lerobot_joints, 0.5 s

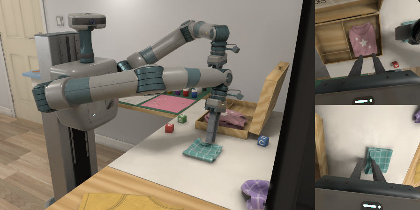R joints 104 -11 -105 61 -76 100 -112, 630 87 33, 0 -34 -94, 0 -94 34, 32. L joints 134 48 -120 102 -62 89 47, 561 316 178, 1 0 -100, 0 -100 0, 36. Torso joints 466. Base. Camera 980 -897 549, -49 80 -33, 85 52 -1
{"right_j1.pos": 104.3, "right_j2.pos": -10.7, "right_j3.pos": -104.9, "right_j4.pos": 61.1, "right_j5.pos": -76.4, "right_j6.pos": 100.1, "right_j7.pos": -111.7, "right_grip.pos": 25, "left_j1.pos": 134.5, "left_j2.pos": 47.9, "left_j3.pos": -119.7, "left_j4.pos": 102.1, "left_j5.pos": -61.7, "left_j6.pos": 89.3, "left_j7.pos": 46.5, "left_grip.pos": 28, "t1.pos": 465.7, "forward.pos": 0.0, "left.pos": 0.0, "turn_left.pos": 0.0}

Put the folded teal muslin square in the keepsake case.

{"right_j1.pos": 107.0, "right_j2.pos": -3.2, "right_j3.pos": -98.1, "right_j4.pos": 68.1, "right_j5.pos": -73.6, "right_j6.pos": 95.7, "right_j7.pos": -110.6, "right_grip.pos": 25, "left_j1.pos": 134.4, "left_j2.pos": 48.0, "left_j3.pos": -119.7, "left_j4.pos": 102.0, "left_j5.pos": -61.7, "left_j6.pos": 89.4, "left_j7.pos": 46.4, "left_grip.pos": 28, "t1.pos": 465.7, "forward.pos": 0.0, "left.pos": 0.0, "turn_left.pos": 0.0}
